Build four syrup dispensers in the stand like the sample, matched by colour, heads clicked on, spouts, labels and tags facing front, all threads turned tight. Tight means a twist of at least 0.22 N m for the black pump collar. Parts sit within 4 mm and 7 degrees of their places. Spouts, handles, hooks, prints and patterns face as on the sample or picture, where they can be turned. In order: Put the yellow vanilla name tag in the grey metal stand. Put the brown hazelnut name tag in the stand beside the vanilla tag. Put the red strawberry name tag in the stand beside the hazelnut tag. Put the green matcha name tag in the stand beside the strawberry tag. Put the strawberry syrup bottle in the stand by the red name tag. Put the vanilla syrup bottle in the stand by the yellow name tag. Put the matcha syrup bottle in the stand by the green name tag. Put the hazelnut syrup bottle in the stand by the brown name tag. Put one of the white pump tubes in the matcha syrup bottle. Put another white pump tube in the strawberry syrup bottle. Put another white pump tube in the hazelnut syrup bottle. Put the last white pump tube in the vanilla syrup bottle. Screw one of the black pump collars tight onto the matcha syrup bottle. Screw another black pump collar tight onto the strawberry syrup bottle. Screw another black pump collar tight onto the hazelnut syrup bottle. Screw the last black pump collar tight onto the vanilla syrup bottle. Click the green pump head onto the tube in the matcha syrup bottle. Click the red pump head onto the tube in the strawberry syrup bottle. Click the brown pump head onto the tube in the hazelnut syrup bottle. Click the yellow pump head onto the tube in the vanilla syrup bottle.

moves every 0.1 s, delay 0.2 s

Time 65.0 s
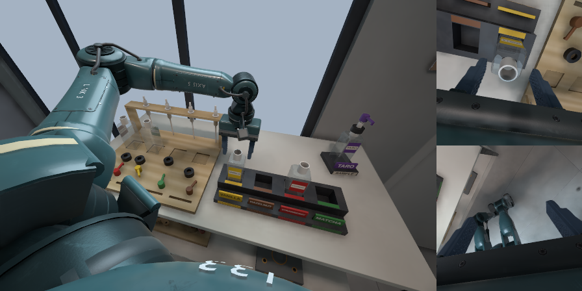C541 R617545236500600501551501414110e615518166 L515587352501600500403501526068e439523345 E539540

L459490522500457501500
L456493523500452501500
L456495523500451500508
L456496523500451500500
L456497523500451500500
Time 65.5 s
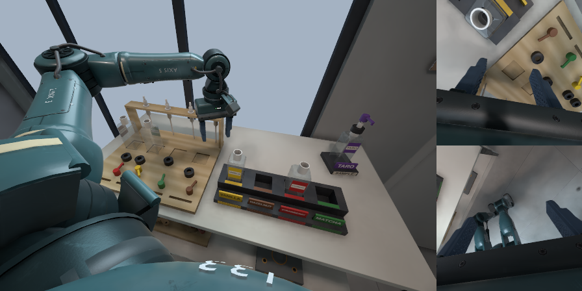C541 R617545236500600501551501414110e615518166 L494580363500600500411500454068e421527338 E539540

L456498524500451501500
L456498524500451501500
L456498523500451500500
L456497523500451500500
L456498523500452501500
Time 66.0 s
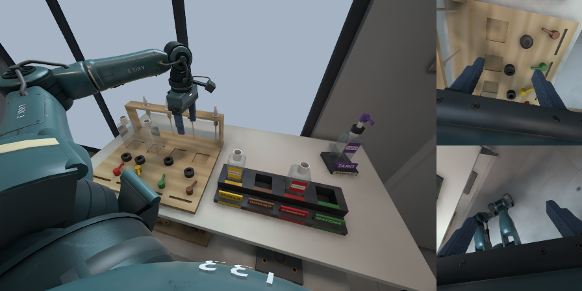C541 R617545236500600501551501414110e615518166 L470579376501600500485500401076e409532330 E539540

L456499523500452501500
L456500523500451501500
L456501523500451501500
L457504523501455501500
L459509522501460501500
